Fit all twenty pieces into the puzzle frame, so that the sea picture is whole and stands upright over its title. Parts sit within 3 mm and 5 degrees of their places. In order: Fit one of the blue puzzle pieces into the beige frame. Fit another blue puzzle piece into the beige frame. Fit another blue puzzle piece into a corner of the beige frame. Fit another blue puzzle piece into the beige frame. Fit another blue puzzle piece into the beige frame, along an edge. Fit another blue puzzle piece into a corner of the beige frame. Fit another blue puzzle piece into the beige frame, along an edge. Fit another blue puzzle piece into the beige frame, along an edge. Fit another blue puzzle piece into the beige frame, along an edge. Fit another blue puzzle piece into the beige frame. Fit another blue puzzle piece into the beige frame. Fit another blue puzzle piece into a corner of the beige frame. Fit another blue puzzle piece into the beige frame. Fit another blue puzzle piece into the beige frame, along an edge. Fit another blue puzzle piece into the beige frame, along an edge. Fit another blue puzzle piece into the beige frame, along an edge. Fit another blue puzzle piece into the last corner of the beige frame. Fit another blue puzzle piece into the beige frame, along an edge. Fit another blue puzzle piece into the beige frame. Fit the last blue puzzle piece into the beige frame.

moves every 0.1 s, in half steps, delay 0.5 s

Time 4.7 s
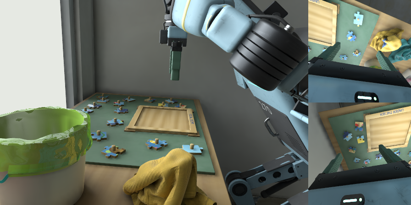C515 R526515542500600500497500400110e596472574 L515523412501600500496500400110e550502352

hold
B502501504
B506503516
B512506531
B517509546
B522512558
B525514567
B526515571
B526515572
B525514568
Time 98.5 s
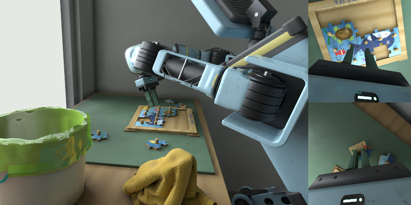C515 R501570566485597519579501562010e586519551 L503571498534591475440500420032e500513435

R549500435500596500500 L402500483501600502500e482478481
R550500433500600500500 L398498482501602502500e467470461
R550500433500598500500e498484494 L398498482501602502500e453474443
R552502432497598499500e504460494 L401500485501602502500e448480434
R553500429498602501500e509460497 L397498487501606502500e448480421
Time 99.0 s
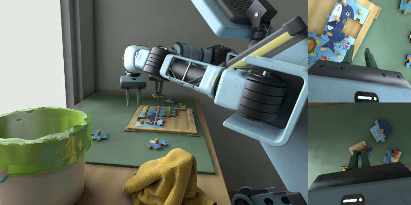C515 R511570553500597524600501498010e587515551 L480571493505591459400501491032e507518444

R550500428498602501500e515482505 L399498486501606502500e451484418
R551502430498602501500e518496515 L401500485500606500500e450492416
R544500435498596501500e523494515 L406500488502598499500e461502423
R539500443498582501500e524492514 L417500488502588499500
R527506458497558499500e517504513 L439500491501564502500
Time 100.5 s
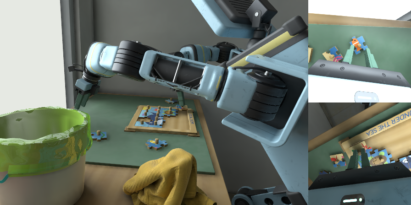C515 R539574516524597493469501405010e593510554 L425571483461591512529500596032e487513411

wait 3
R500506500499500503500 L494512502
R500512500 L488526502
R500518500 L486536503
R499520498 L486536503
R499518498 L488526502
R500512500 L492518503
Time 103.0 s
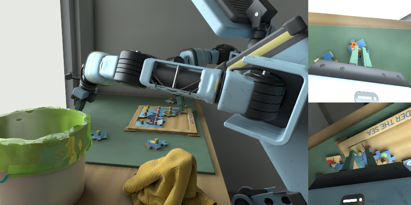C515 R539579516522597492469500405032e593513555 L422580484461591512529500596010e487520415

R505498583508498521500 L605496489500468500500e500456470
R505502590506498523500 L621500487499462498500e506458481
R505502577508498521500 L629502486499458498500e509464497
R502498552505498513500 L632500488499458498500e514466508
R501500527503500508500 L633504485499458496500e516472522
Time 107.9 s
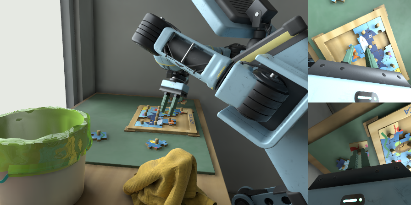C515 R540572540500600500471500404010e612512564 L514571473473591470426500567033e500495425

R491502399499482498500 L392500455506476498500e481510443
R494504421500486500500 L392498455506476498500e484514451
R497512452500492500500 L392500455506476498500e486518456
R498518477498496501500 L392500457506476500500e488520466
R498518494 L392500457506476500500e490520474
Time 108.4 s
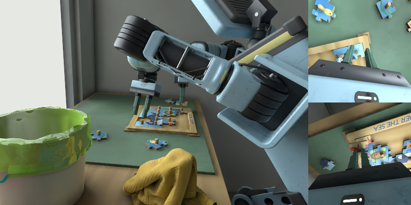C515 R538570517500600500485500401010e604508560 L487571461483593468413501549033e490498406

R500516500 L390500457506476500500e493520486
L392500457506476500500e493522498
L397500459504476500500
L404502461504478500500
L426502472504484500500
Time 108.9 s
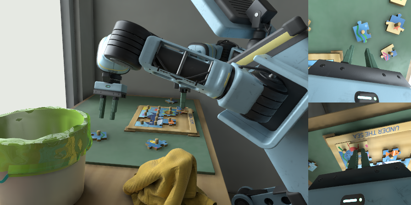C515 R537573502500600500494500400010e593508554 L457571449492595471404501528033e485502393

L453502483503490501500
L476500494501494502500
L491498499501498502500
hold
hold
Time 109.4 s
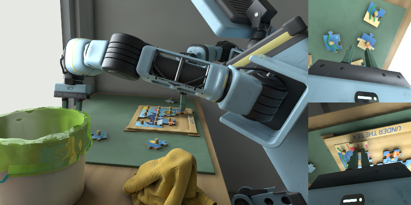C515 R537574502500600500494500400010e593509554 L430571437499597475400501507033e483509394

R498506501
R497512499501500502500
R499518498
R500518500
R500516500
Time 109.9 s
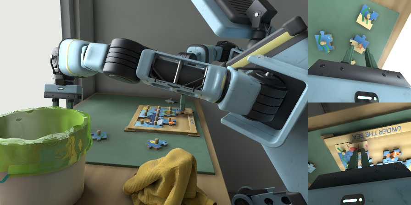C515 R537574502500600500494500400010e593509554 L426571435499597476400500503033e483512397

R500512500e497498499
R500508500
hold
hold
hold
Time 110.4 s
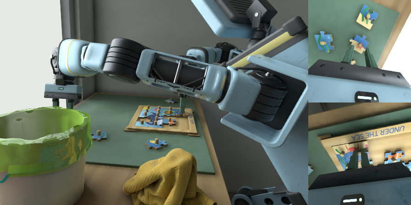C515 R536578502499600500494500400010e592511554 L426571435499597476400500503033e483512397

L499512498
L500526494
L501534491
L499534492e499506492
L500526494
R500500500500502500523 L500516496500500500467
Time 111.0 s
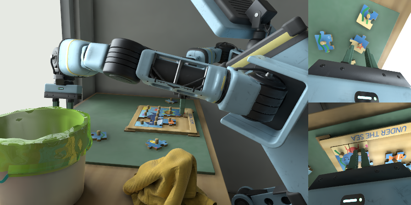C515 R536579502499600500494500400010e592511554 L426571435499597476400500503033e483512397

L499508498
hold
hold
hold
R500500500
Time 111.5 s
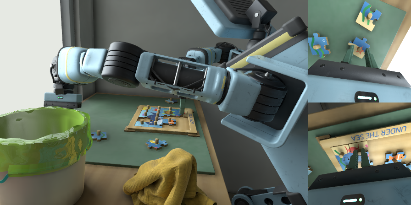C515 R536579502499600500494500400010e592511554 L426579433499597476400500503033e483515395

R500498500 L500496500
R500482500 L500472500
R501466502 L503450501
R500464511500506500500 L512448504501504502500
R499474526500514500500 L526462507500510500500
R494486553500530500500 L551478517500518500500
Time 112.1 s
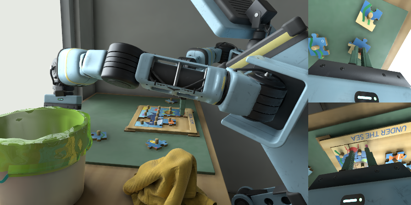C515 R536579502499600500493500400033e592511554 L426580433499597476400500503010e483515395

R491496580500546500500 L577492529500526500500e503472463
R491500602500558500500 L599500538500534500500e505472466
R490500612500564500500 L608500539499536498500e507472478
R488500617500568500500 L613502541499538498500e503490484
R488498617500568500500 L611500542499538498500e498506494
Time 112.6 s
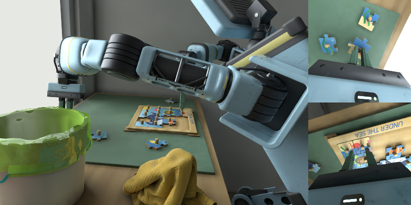C515 R536572506499600500486500401033e594508554 L429569434497597476400500508010e483510392

R490500617500568500500 L611502542499540498500e500500506
R488500613500566500500 L611500542499540498500e504488518
R491500608500562500500 L616500543499538498500e507484530
R490498593500554500500 L616500543499538498500e508484538
R493500567501538502500 L614502543500540500500e509486548
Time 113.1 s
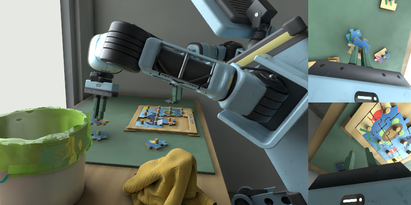C515 R533572535500600500434500425033e604509560 L457569445489597478408499540010e485503384

R495500538503520501500 L611502542500540500500e512488555
R497502516502510499500 L613502541499538498500e517486562
R499500503 L611500542499538498500e520486567
L612500544501538497500e525490574
L611500540500538500500e530490576
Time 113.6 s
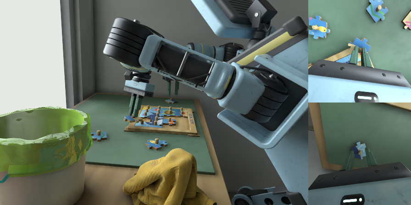C515 R530572563500600499404500471033e607511562 L487569457482597483429500570010e486501390

L599502536500534500500e532490569
L585502533499530498500
L557508522499520498500
L532514512502510499500
L512520504502504499500
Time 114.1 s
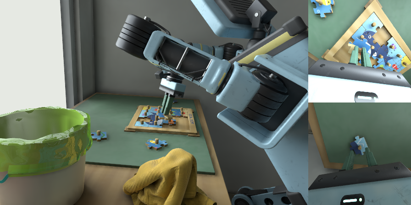C515 R530572566500600500402500478033e606512562 L517569469478597490459500591010e490497408

L503518501
L498512501
hold
hold
hold
